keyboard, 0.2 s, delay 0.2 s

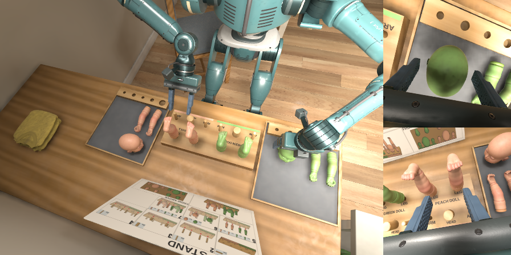R -89 579 359, -19 80 -57, -95 0 32, 54. L 290 683 242, 3 98 20, 98 1 -19, 91. Base. Camera 755, -8 90 44, 100 8 0

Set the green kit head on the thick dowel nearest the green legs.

L> x40
